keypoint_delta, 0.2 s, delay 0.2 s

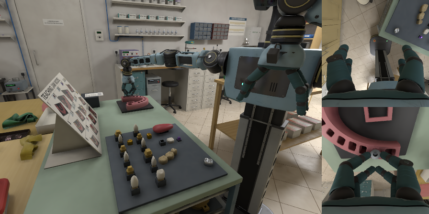R -229 353 1147, -2 100 7, -94 1 -34, 18, tips 18 -17 131, 19 18 131, -19 7 128, -19 -8 128. L 276 138 392, 0 100 0, -69 0 72, 112, tips 19 66 131, 19 -66 131, -19 -66 131, -19 66 131. Base. Camera 418, 0 37 93, 100 0 0

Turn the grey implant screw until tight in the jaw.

R501501501490500491516500509t500508497i500489496m500499500r500501500 L500500500499500500499500500 B500500500
